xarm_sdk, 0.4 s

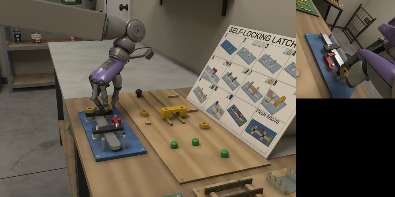R 283 596 49, 0 0 -100, 4 -100 0, 20, tips 15 28 122, 25 61 123, 6 65 122, -8 29 64, -17 31 56. Base. Camera 920 86 376, -64 68 -35, 72 69 3
arm.set_servo_cartesian([282.5, 595.7, 49.0, 179.8, -0.1, 2.3])
arm.set_gripper_position(181)
arm.move_thumb(15.2, 28.2, 122.5)
arm.move_index(24.6, 61.4, 122.7)
arm.move_middle(5.9, 64.8, 122.4)
arm.move_ring(-7.7, 28.8, 64.1)
arm.move_little(-16.9, 30.8, 56.2)
base.move(0.0, 0.0, 0.0)

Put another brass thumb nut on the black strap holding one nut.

arm.set_servo_cartesian([281.8, 596.0, 48.6, 179.8, 0.2, 1.1])
arm.set_gripper_position(261)
arm.move_thumb(15.3, 23.6, 122.2)
arm.move_index(23.7, 67.8, 122.9)
arm.move_middle(5.9, 70.1, 122.3)
arm.move_ring(-7.8, 28.8, 65.8)
arm.move_little(-17.3, 31.2, 58.3)
base.move(0.1, 0.2, 0.0)
